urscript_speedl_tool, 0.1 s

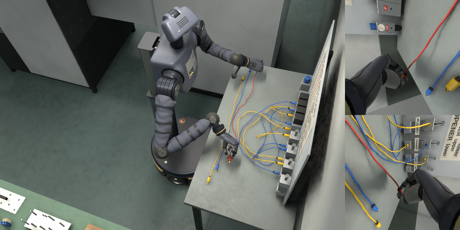R 136 1601 814, -12 70 -70, 99 0 -16, 2, tips 15 34 124, 16 58 126, 7 45 64, -10 42 57, -22 41 52. L 375 1611 1431, 38 71 60, -85 1 53, 2, tips 15 -35 124, 16 -59 126, 6 -44 64, -10 -42 58, -21 -41 52. Base. Camera 1689, -9 82 56, 99 11 0

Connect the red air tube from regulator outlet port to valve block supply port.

speedl(in_tool([0.042, 0.102, -0.208, -0.45, -0.01, -0.53]), a=5) # right
rq_move(255) # right
set_thumb([0.000, 0.000, 0.000]) # right
set_index([0.000, 0.000, 0.000]) # right
set_middle([0.000, 0.000, 0.000]) # right
set_ring([0.000, 0.000, 0.000]) # right
set_little([0.000, 0.000, 0.000]) # right
speedl(in_tool([-0.051, -0.046, -0.070, 0.44, 0.01, 0.40]), a=5) # left
rq_move(255) # left
set_thumb([0.000, 0.000, 0.000]) # left
set_index([0.000, 0.000, 0.000]) # left
set_middle([0.000, 0.000, 0.000]) # left
set_ring([0.000, 0.000, 0.000]) # left
set_little([0.000, 0.000, 0.000]) # left
set_base([0.000, 0.000, 0.00])
